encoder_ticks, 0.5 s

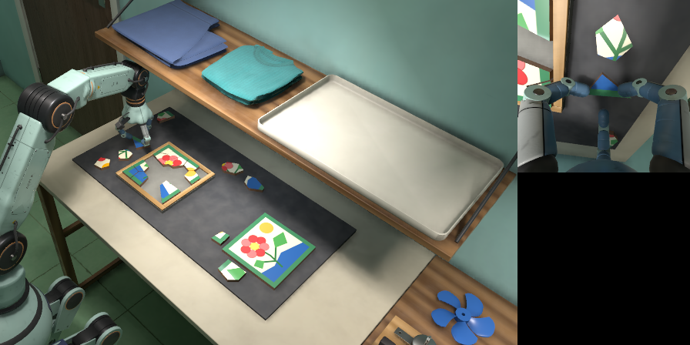R joints -14 22 76 -4 69 -61, 556 129 41, 0 0 -100, 25 97 0, 45, tips 0 -30 133, 26 15 133, -26 15 133. Torso joints 13. Base. Camera -240 -985 1178, 58 44 -69, 66 -75 7
1886,2294,2907,2008,2837,1359,45,0,-30,133,26,15,133,-26,15,133,13,0,0,2048

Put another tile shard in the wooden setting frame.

1885,2297,2921,2008,2820,1356,45,0,-31,133,26,15,133,-26,15,133,13,0,0,2048
